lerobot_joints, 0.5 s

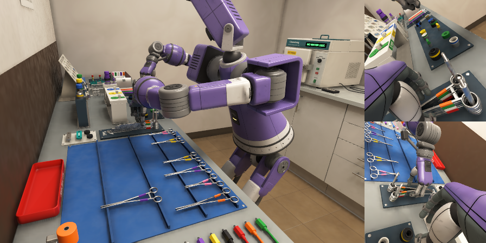R joints -46 64 91 115 116 -81 -44, 299 -436 167, 0 0 -100, 71 70 0, 28, tips 15 25 125, 24 68 125, 6 68 125, -10 40 66. L joints 108 -8 -93 81 80 -50 5, 392 -270 43, -2 0 -100, -8 100 0, 31, tips 15 -24 124, 24 -70 125, 7 -69 125, -10 -41 63. Torso joints 425. Base. Camera 620 762 462, -37 -85 -37, -92 39 3
{"right_j1.pos": -45.9, "right_j2.pos": 64.3, "right_j3.pos": 90.7, "right_j4.pos": 114.7, "right_j5.pos": 115.9, "right_j6.pos": -81.4, "right_j7.pos": -43.6, "right_grip.pos": 29, "right_thumb_x.pos": 14.8, "right_thumb_y.pos": 24.9, "right_thumb_z.pos": 124.5, "right_index_x.pos": 23.6, "right_index_y.pos": 68.4, "right_index_z.pos": 125.2, "right_middle_x.pos": 6.0, "right_middle_y.pos": 67.8, "right_middle_z.pos": 125.3, "right_ring_x.pos": -10.0, "right_ring_y.pos": 40.3, "right_ring_z.pos": 66.0, "left_j1.pos": 107.9, "left_j2.pos": -7.7, "left_j3.pos": -92.9, "left_j4.pos": 80.8, "left_j5.pos": 80.2, "left_j6.pos": -50.3, "left_j7.pos": 4.8, "left_grip.pos": 32, "left_thumb_x.pos": 15.2, "left_thumb_y.pos": -23.8, "left_thumb_z.pos": 123.8, "left_index_x.pos": 24.3, "left_index_y.pos": -70.4, "left_index_z.pos": 125.1, "left_middle_x.pos": 6.7, "left_middle_y.pos": -69.4, "left_middle_z.pos": 125.1, "left_ring_x.pos": -9.8, "left_ring_y.pos": -41.0, "left_ring_z.pos": 62.8, "t1.pos": 425.1, "forward.pos": 0.0, "left.pos": 0.0, "turn_left.pos": 0.0}

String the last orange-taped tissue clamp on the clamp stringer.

{"right_j1.pos": -45.9, "right_j2.pos": 64.3, "right_j3.pos": 90.7, "right_j4.pos": 114.8, "right_j5.pos": 115.9, "right_j6.pos": -81.4, "right_j7.pos": -43.5, "right_grip.pos": 29, "right_thumb_x.pos": 14.8, "right_thumb_y.pos": 24.7, "right_thumb_z.pos": 124.3, "right_index_x.pos": 23.7, "right_index_y.pos": 67.9, "right_index_z.pos": 125.4, "right_middle_x.pos": 6.0, "right_middle_y.pos": 68.0, "right_middle_z.pos": 125.4, "right_ring_x.pos": -10.0, "right_ring_y.pos": 40.3, "right_ring_z.pos": 66.3, "left_j1.pos": 110.0, "left_j2.pos": -2.3, "left_j3.pos": -91.1, "left_j4.pos": 88.4, "left_j5.pos": 80.6, "left_j6.pos": -52.3, "left_j7.pos": 6.8, "left_grip.pos": 33, "left_thumb_x.pos": 15.4, "left_thumb_y.pos": -23.8, "left_thumb_z.pos": 123.8, "left_index_x.pos": 24.3, "left_index_y.pos": -70.6, "left_index_z.pos": 125.1, "left_middle_x.pos": 6.7, "left_middle_y.pos": -69.6, "left_middle_z.pos": 125.0, "left_ring_x.pos": -9.8, "left_ring_y.pos": -40.2, "left_ring_z.pos": 65.7, "t1.pos": 425.2, "forward.pos": 0.0, "left.pos": 0.1, "turn_left.pos": 0.0}
